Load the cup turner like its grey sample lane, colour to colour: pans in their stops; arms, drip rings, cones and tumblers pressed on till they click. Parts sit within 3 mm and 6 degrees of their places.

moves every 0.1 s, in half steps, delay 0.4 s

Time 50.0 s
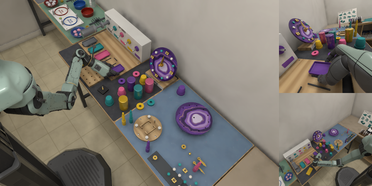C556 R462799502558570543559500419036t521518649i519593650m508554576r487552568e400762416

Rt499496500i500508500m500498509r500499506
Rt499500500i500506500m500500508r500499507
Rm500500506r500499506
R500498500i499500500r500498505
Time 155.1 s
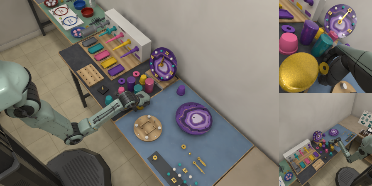C556 R506801431500600500568500573057t519518649i531593650m508593649r487548580e416775372

R502504501t500505499i500500499m500500499
Rt501512497i499498498m500499498r500501497
Rt502519495i499495498m500496497r500500496
Rt502520496i499493499m500493498
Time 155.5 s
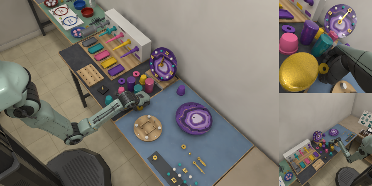C556 R506800431500600500568500573040t519523650i531581650m508582650r487548580e417775372

R502492501t502519496i499491498m500492498r500500497
R502474501m499491498r500500497
R507450500501500496500r500500497
R517432500498498486500i499490498r500500497
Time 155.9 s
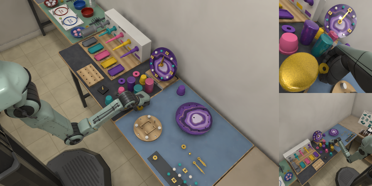C556 R506801431500600500568500573039t519525648i531582650m508583649r487549577e416775372

R526416509496492475500t501518496r500501497
R526404522495484464500
R514406538494476458500m500492497r500501497
R499416552492470457500
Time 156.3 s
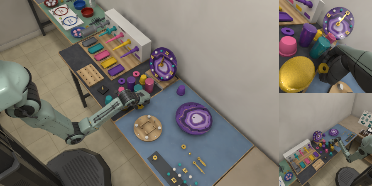C556 R507793431503600500568498573038t520525648i531582650m508582650r487548573e419774373

R479430564491466456500
R465444574490464457500r500502498
R455460581490462460500
R447472585489460462500
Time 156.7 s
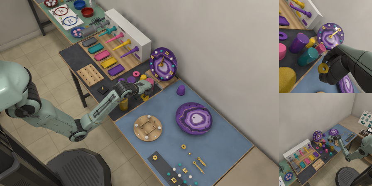C556 R512773438531595498554484583038t520525648i531582650m508582650r487550569e422773377

R440484587487460460500
R433494590487462460500
R426502589488462463500
R420508587486462462500
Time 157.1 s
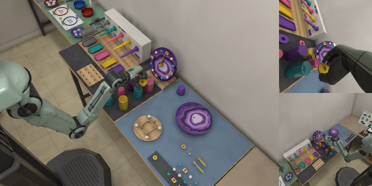C556 R505761455559580504523479595038t520525648i531582650m508582650r487552567e417773381

R418518583487462460500
R417526581487462460500
R417530578487464460500
R415534574487466460500
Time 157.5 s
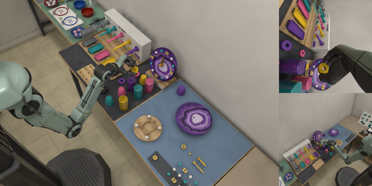C556 R491758475578560516489488599038t520525648i531582650m508582650r487552567e409775381

R413540570488466459500
R414544568490466457500
R420548567490468457500
R429548565490470460500
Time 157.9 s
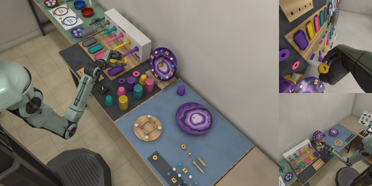C556 R473763494587537533462507592038t520525648i531582650m508582650r487552567e403776380

R449542559492474467500
R479534552495480476500
R503522542498488486500
R522510531
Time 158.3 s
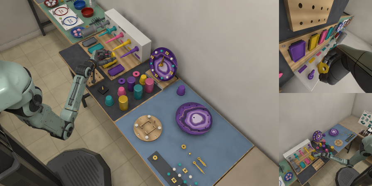C556 R456770508586515550448528581038t520525648i531582650m508582650r487552567e400776379

R523504520498498499500
hold
R504500501
hold
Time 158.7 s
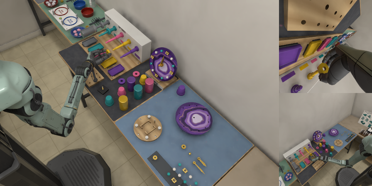C556 R450776521579500561444542572038t520525648i531582650m508582650r487552567e401775385

hold
hold
R507500508499500502500
R514498515498498503500
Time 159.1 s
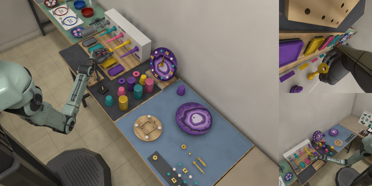C556 R452777523579500562444543571038t520525648i531582650m508582650r487552567e401774386

R520498520
R524500521
R526500519
R526500519
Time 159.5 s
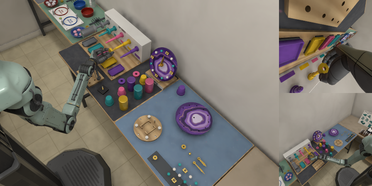C556 R454777525578501562443542570038t520525648i531582650m508582650r487552567e402774388

R521500516
R516500512
hold
hold
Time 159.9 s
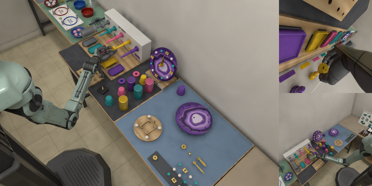C556 R459777529578502563443543570038t520525648i531582650m508582650r487552567e405772393

R500498500
hold
hold
hold
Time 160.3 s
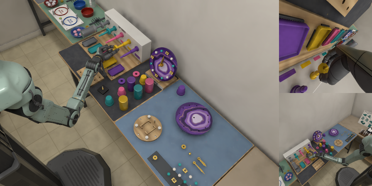C556 R461777531578502563443543570038t519525648i531582650m508583650r487552567e406771395

R514500511t502531492i497483495m500485495r500499501
R532500524t504547483i496475492m499478491
R545500534t505550480i496473490m499476489
R548500536t506551479i497472490m499475489r499501500
R540500533
R530500523
